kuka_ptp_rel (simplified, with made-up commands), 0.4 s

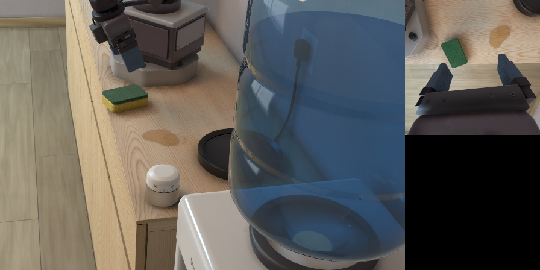R joints -11 25 0 125 25 46 26, 272 106 159, -27 26 -93, 59 81 5, 94. Camera 1245 806 688, -76 -39 -52, -50 86 8

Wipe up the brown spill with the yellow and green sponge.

PTP_REL {A1 9.21, A2 12.97, A3 0.37, A4 -5.38, A5 1.22, A6 9.99, A7 -11.40}
